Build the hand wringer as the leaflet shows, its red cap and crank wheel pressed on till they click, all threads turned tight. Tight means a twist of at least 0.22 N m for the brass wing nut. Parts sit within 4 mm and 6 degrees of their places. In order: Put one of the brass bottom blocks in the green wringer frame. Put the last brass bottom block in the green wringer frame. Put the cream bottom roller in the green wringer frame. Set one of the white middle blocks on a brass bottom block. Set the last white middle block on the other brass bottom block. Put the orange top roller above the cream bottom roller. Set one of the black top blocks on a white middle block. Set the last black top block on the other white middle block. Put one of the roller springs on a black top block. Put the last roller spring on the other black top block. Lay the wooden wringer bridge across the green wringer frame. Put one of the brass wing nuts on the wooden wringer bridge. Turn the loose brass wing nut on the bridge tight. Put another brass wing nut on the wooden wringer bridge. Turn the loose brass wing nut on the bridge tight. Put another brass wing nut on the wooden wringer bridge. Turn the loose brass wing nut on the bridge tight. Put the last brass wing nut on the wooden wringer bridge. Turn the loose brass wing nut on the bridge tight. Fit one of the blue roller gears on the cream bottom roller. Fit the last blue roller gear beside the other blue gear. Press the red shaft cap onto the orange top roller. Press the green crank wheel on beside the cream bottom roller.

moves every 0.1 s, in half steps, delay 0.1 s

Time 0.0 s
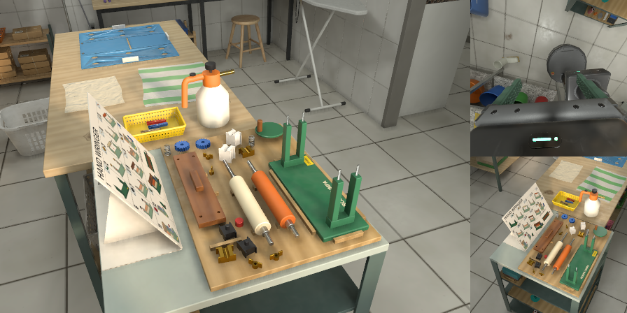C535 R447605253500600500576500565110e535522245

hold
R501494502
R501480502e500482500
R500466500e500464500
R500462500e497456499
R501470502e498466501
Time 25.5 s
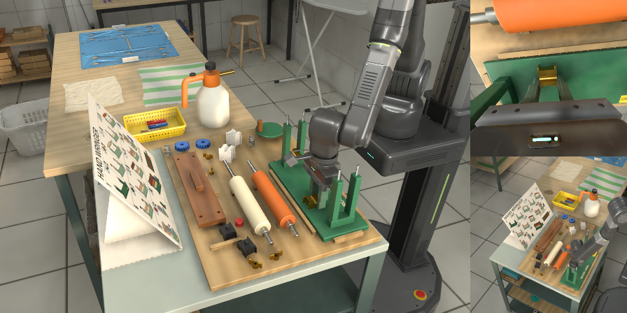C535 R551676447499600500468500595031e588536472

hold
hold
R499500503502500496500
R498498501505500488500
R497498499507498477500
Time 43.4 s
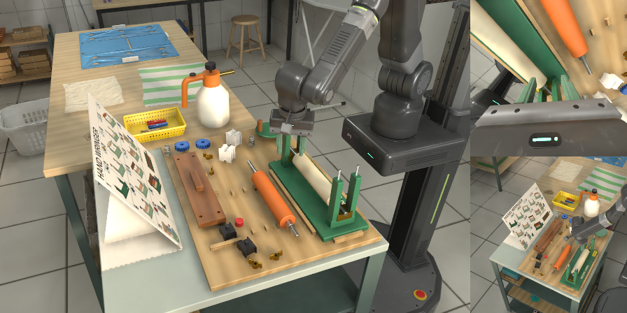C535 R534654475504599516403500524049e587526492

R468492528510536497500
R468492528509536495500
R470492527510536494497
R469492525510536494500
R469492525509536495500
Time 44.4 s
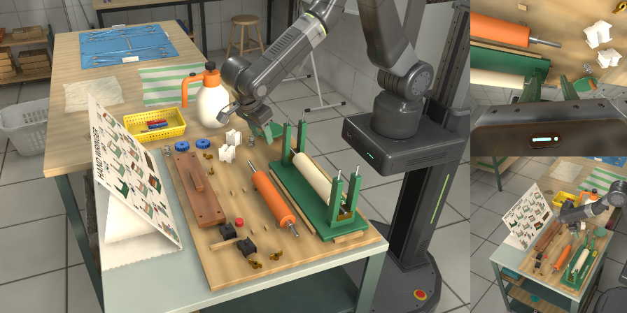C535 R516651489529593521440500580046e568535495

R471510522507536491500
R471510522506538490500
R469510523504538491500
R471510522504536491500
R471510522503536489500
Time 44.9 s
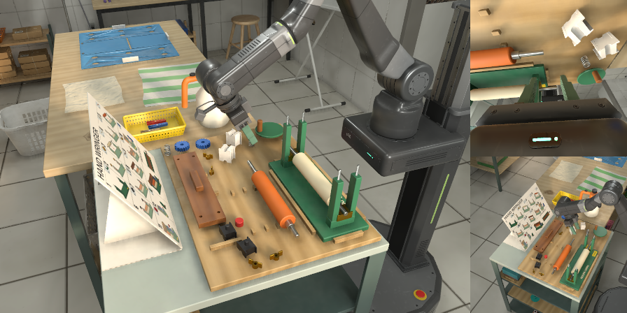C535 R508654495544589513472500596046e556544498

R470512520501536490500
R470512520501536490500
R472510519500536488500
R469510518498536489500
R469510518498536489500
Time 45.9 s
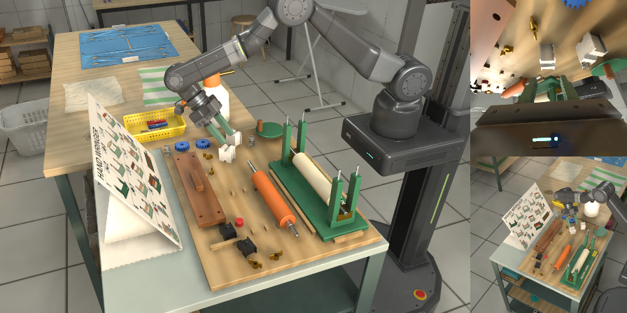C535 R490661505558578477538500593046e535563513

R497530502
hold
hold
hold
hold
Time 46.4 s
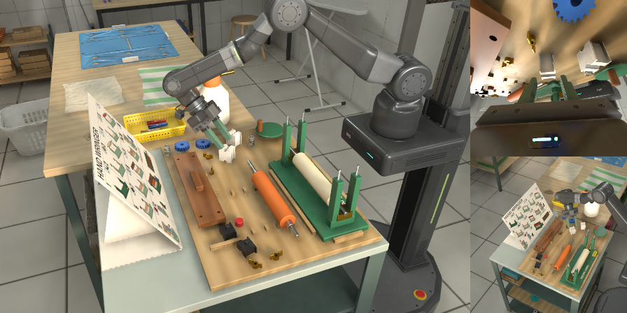C535 R489666506558577473542500591046e532568515

hold
R502500496
hold
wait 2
R503508501500502500500
R504520502
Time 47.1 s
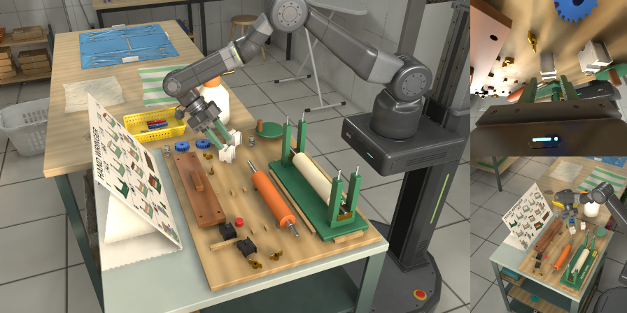C535 R489666505558577474542500591046e532568515

R504526502499502498500
R502528499
R500528500
R502522499
R503512501
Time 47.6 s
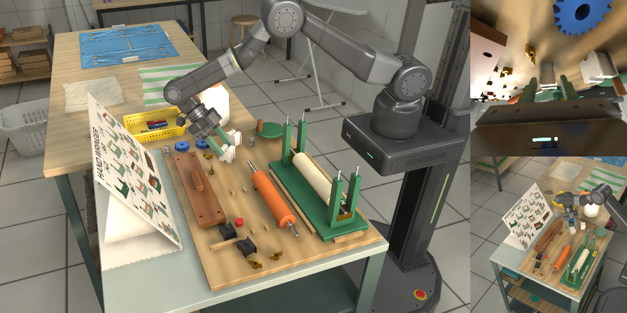C535 R489673506558576472543500590046e530572515

hold
hold
R502498499499500503460
R502498499501500502460
R502498499500500500460
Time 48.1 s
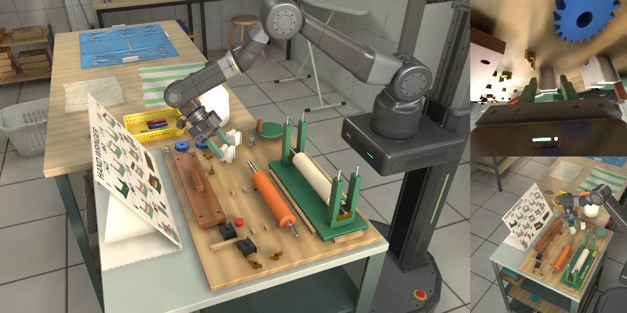C535 R489675506558577472543500590046e529573515

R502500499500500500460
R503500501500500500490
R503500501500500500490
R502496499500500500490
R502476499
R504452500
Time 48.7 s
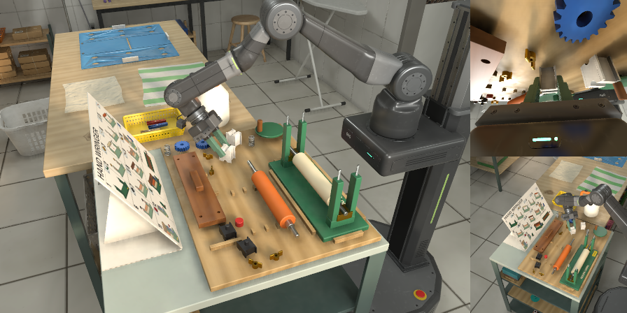C535 R489675506558577472543500590031e529573515

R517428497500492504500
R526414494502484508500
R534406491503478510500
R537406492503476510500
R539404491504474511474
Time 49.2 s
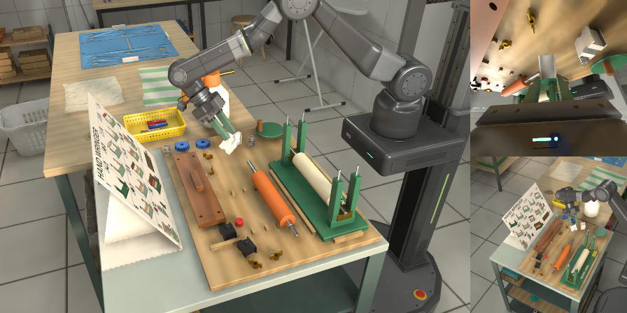C535 R494656505556580479534501594026e539557513

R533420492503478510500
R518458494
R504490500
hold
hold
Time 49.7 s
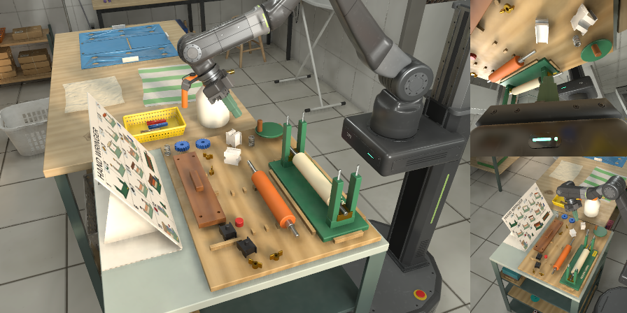C535 R500640503553584489520500598000e550546511

R503500501501500502510
R500510500502502508508
R498522497503504517516
R495534496505506525500
R491540496507508531527
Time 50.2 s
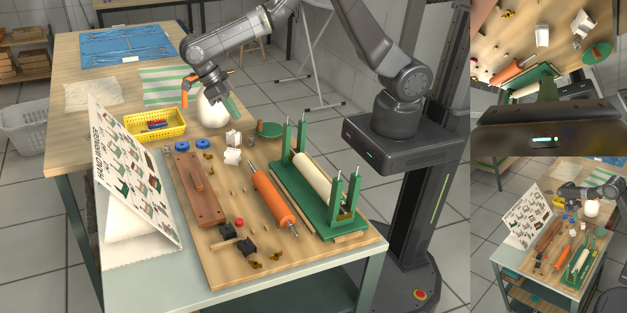C535 R499643503548587489521500598000e551544510

R489544497509508534500
R491544496509508534527
R491542496509508534500
R490542499510508533523
R490546499510508533500
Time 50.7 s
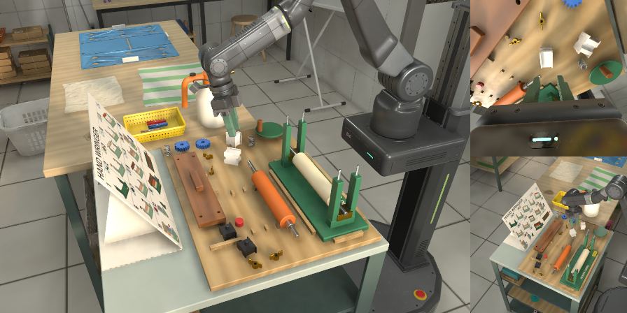C535 R496655502520598494529500596037e558539508

R492546498508506530500
R496542498506504518500
R499536498
R500522500
hold
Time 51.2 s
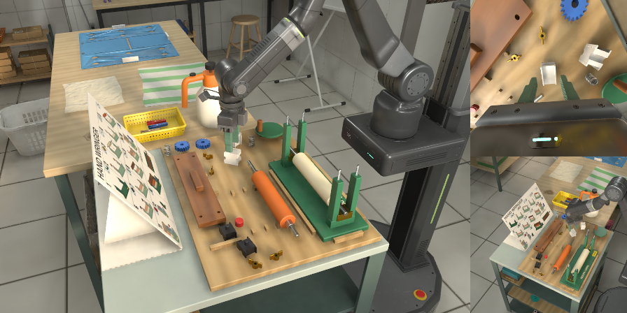C535 R494667501500600500533500594046e557540505

hold
R503498501
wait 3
R501500502
hold
hold
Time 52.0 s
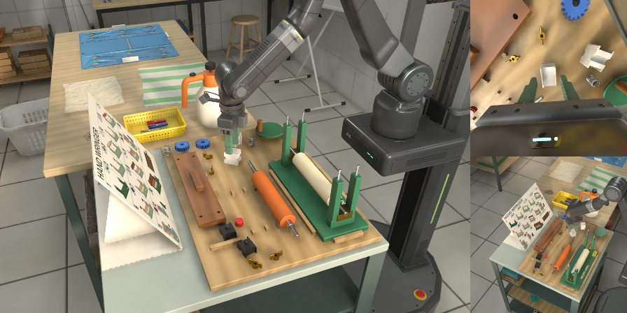C535 R494668502500600500533500594046e557541505

hold
R501508502
R501518502
R501524502500498500500
R502524499
R502522499
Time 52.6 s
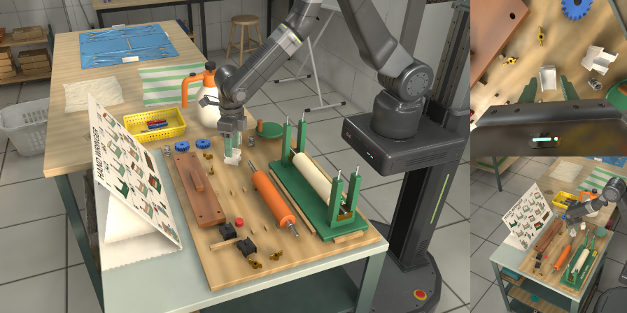C535 R494671502500600500533500595046e555543504

R503520501
R503512501
hold
hold
R503498501498500501460
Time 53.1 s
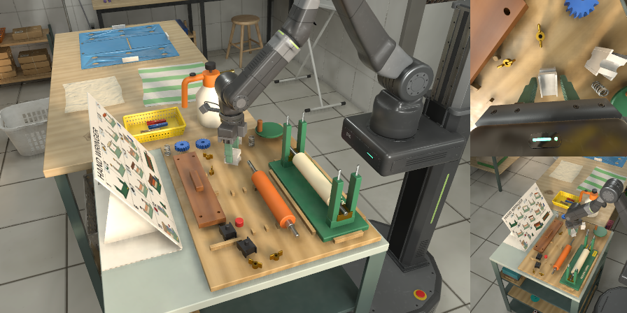C535 R494676502500600500532500595046e552545503

R503498501498500501460
R501498502500500500460
hold
R502500499500500500469
hold
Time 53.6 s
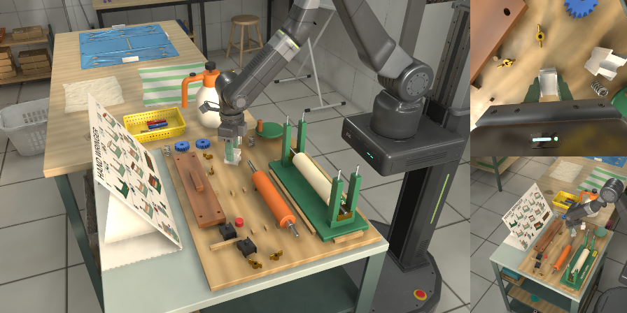C535 R494676502500600500532500595031e553545504

R503498501
R503488501500504500500
R500478500500508500500
R499480498501518502500
R499490498500528500500
R498496497500534500500
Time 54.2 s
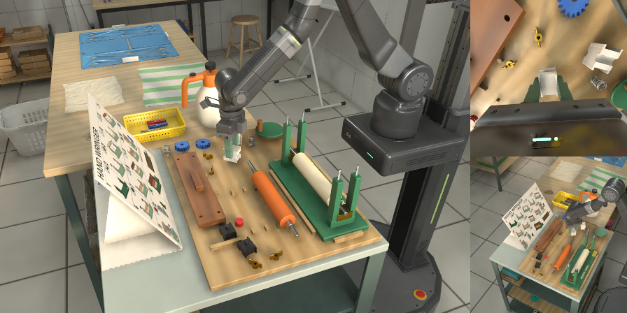C535 R494673502500600500542500591031e554543504

R496498498500536500500
R496498498500536500500
R496498498500538500500
R496498498500538500500
R498498497500536500500
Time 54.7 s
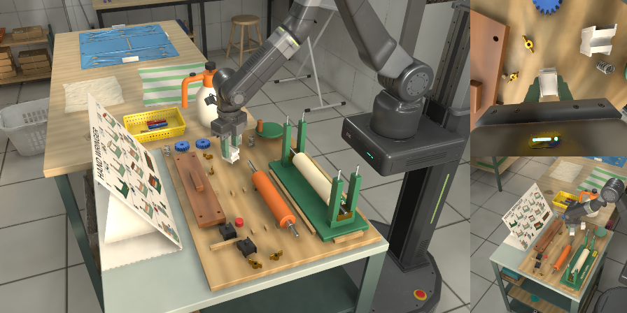C535 R493672501500600500570500571031e554544503

R498500497501536502500
R498500497501536502500
R499498498500536500500
R497498499500534500500
R497502499500530500500
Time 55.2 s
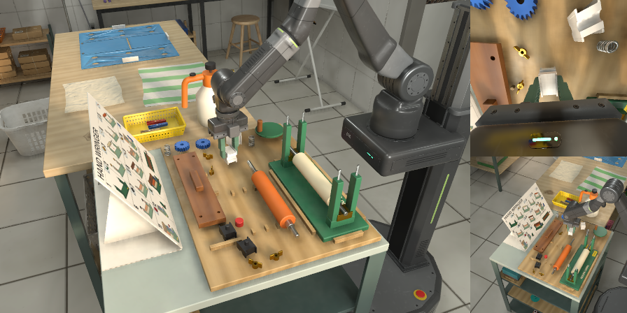C535 R491672500500600501590500543031e553544503

R499506498498522501500
R500512500498512501500
R503516501
R502512499
hold
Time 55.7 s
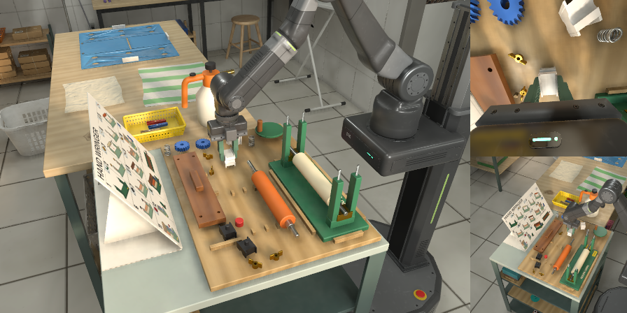C535 R491675500500600500595500530031e552546502

hold
hold
R501500502500500500513
hold
hold
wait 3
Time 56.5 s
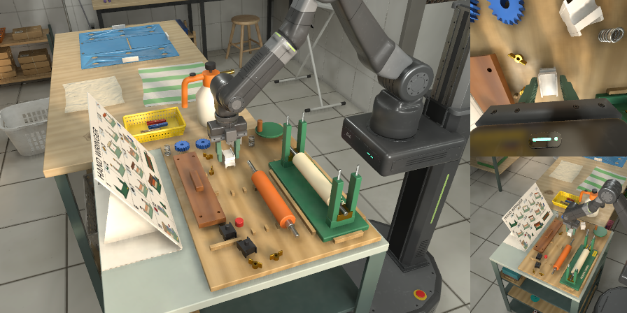C535 R491676500500600500595500531044e551546502

R502498499505500501500
R502500499512500505500
R503500501520500507500
R504502502528500509500
R501502502535500512500
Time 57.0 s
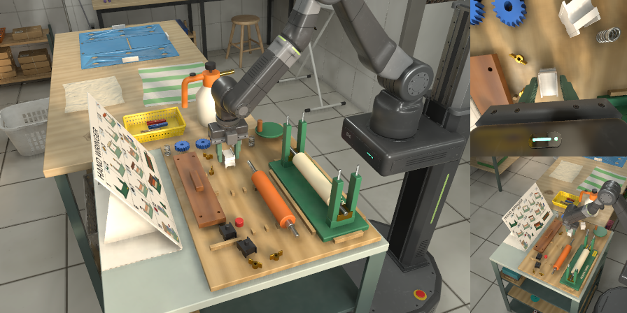C535 R491676500497599511595500530044e552547499

R500500500535500512500
R502500499535500512500
R501498502535500512500
R501498502535500512500
R501498502535500512500
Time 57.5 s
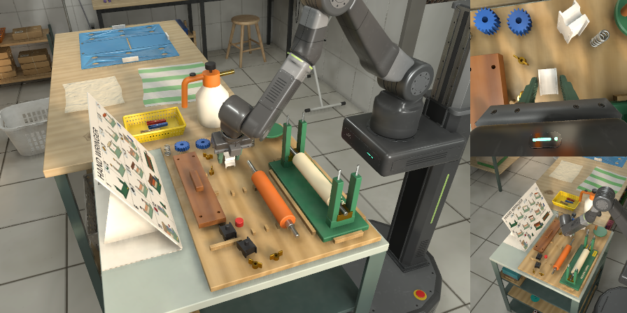C535 R491676500487589543595500530044e553551489

R502498499535500512500
R502498499532500511500
R502496499527500510500
R501496502520500507500
R501498502512500505500
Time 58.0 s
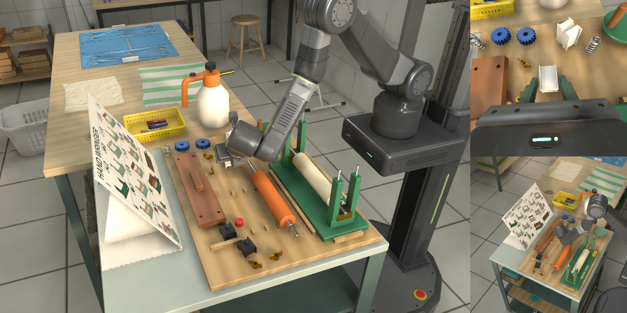C535 R491676499479572566595500530044e551558480

hold
hold
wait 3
R502500503
hold
hold
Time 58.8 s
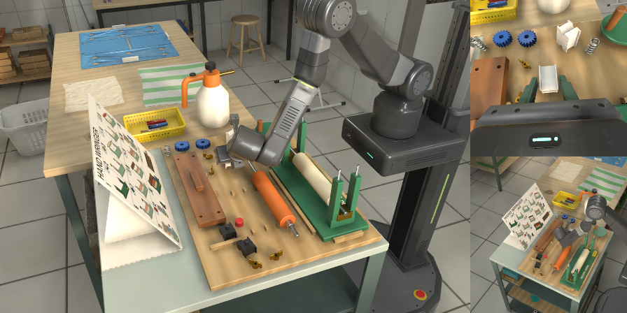C535 R491676500478569569595500530044e551560478

hold
R503496501
R503496501499500498460
R501496502499500498460
R501498502500500500460
hold
R503500501500500500469
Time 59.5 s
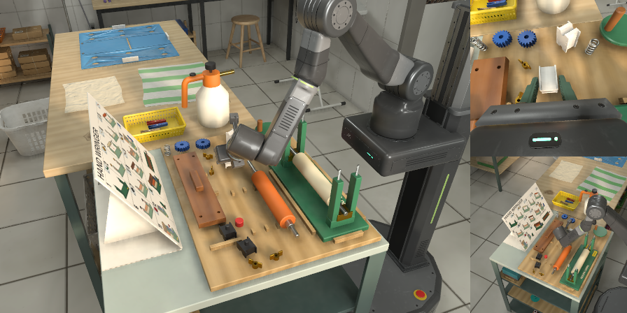C535 R491676500479570569595500530031e551559478

hold
R501494502
R501474502
R503450501497498499500
R508442498488488495500
R514444496482478492500
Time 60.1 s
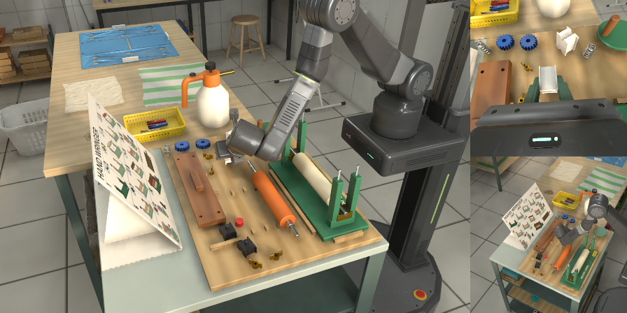C535 R491670500478570568595500531031e553555480

R516450495478474490500
R517456493475474489500
R517460493476474486500
R517460493478474485500
R518458494479474484500
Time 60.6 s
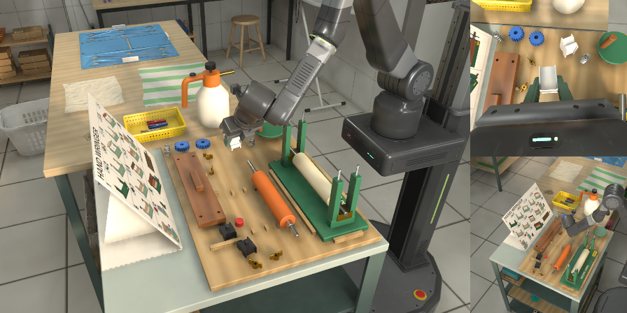C535 R495658498472584546585500552031e566538491

R519458493479474484500
R521458492478472483500
R521458492480472482500
R520458495483474480500
R522458494485474479500
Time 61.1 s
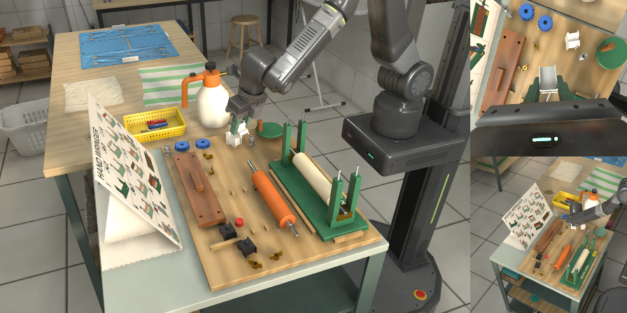C535 R499648496476594524571500570031e577528501

R522456494485472479500
R525456495484472477500
R525456495486472476500
R523456496489474477500
R524456498489474477500
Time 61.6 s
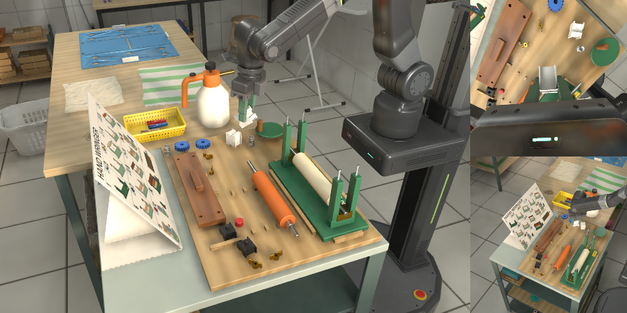C535 R505636494493600505551500586031e583524507

R527458498489472474500
R527458498492472475500
R527458498492474475500
R530460499494474474500
R532466500495474473500
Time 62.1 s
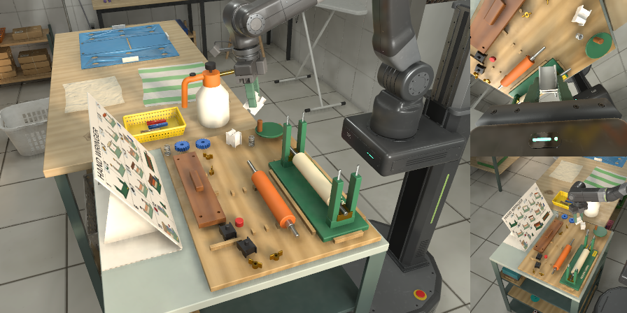C535 R512624493518598495525500597031e583523510

R541482499496472474500
R548496499498472473500
R553504499500474472500
R553508499500474472500
R552510502501474474500
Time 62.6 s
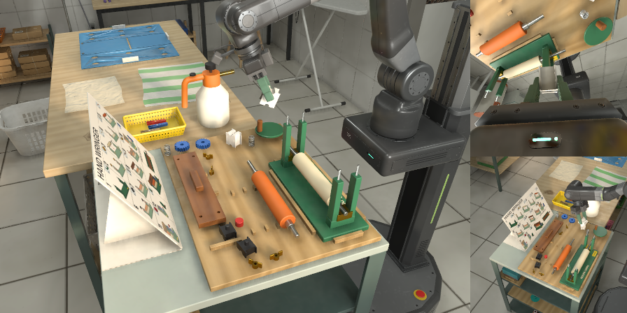C535 R523620492542591500500500600031e580525508

R552508502504474475500
R552508502505472474500
R548512502505474474500
R540524502506478478500
R532538502505482485500
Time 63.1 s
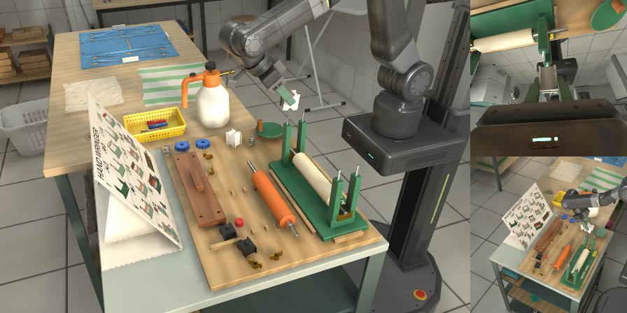C535 R536623492562577516475500597031e576528502

R520542502502490492500
R508538502501498497500
R501524502
hold
hold
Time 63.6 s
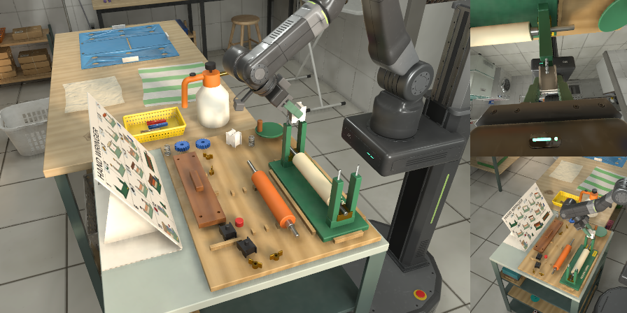C535 R540632492566572523467500594031e572532498

hold
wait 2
R502498499
hold
hold
R501498502
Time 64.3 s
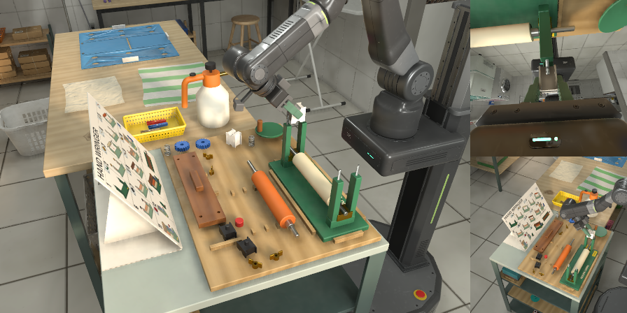C535 R540632492566572523467500594031e572532498

hold
R501500502
R501508502
R501520502
R502536503
R503550501
R503568501
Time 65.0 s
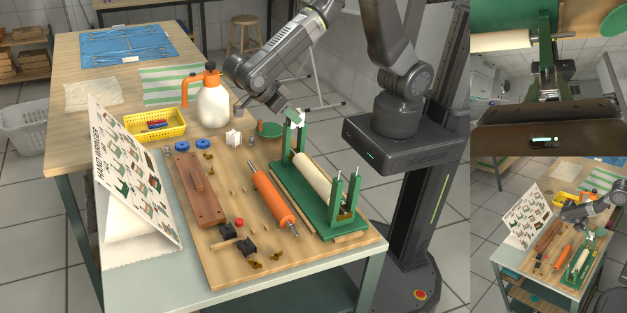C535 R540638492566572523467500594031e569534497

R501580502
R501578502
R503564501
R503544501
R501526502
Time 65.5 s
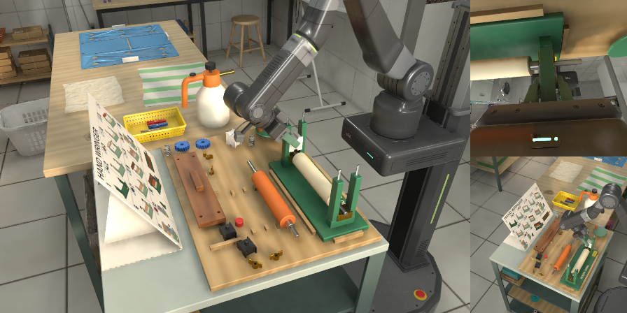C535 R540658492566572523467500594031e560543492

R501510502
R503502501
hold
hold
R503502501500500500510
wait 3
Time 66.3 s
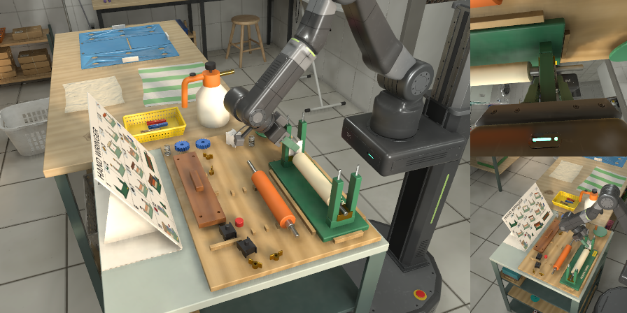C535 R540660492566572523467500594031e558545491

hold
hold
R493488500
R477472493
R462456487
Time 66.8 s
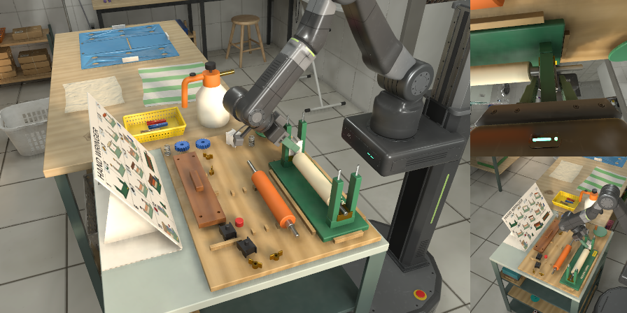C535 R539659492566572523467500594041e558545491

R456448484
R450454494500506500500
R447468512499518503500
R448486530499528503500
R455502542500534504500
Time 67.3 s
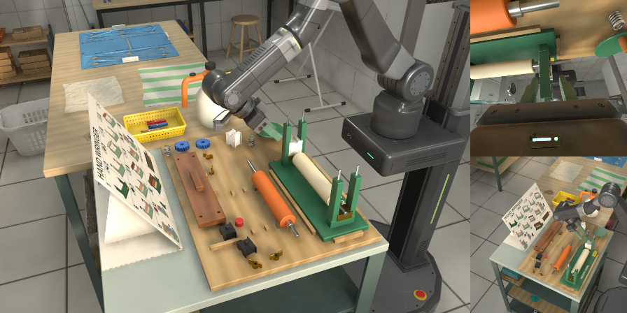C535 R527648491566572519473500596041e556545494

R461512548499536505500
R464514549499536505500
R464516549500538504503
R461516548501538506500
R460516551501536506500
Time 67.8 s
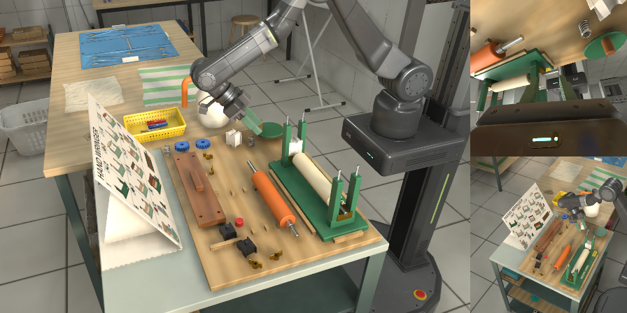C535 R515651503566575496506500600041e549548507

R462514550501536506500
R461514548501536506500
R459514549501538506500
R459516549502538503500
R459516549502536503500
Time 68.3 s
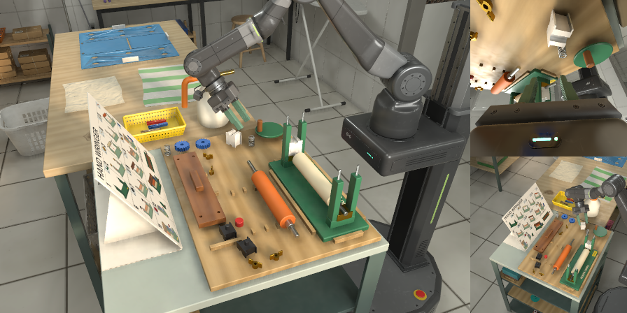C535 R503656518556579473544500590044e543551521

R462518546503534505503
R465524544503532505500
R476530530502524503500
R489538513
R498530501
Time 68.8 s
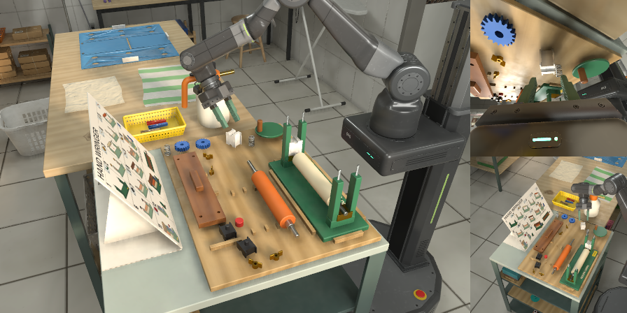C535 R494662529545581461566500575047e539557532

R503514498
hold
hold
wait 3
R502498496
hold
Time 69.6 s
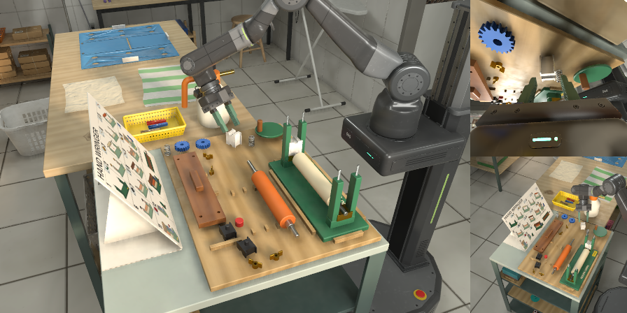C535 R494666529544581461566500575047e537559532

hold
hold
R503506501500504500500
R503514501
R503520501501504502500
